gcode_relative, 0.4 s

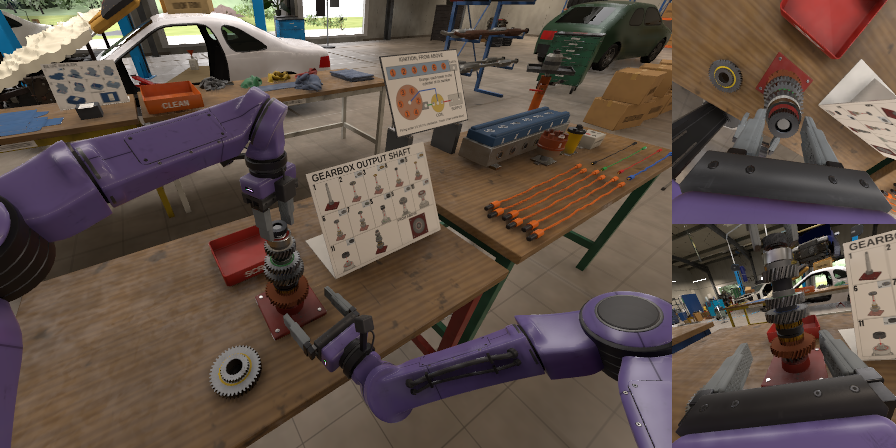R 491 73 119, 72 69 3, 69 -72 0, 94. L 576 140 266, 0 0 -100, 87 -50 0, 50. Base. Camera 136 4 619, 79 3 -62, 4 -100 0

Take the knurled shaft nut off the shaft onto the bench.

T2 G91 G1 X0.2 Y0.1 Z-0.3 A0.2 B-0.1 C-51.0 S50.1
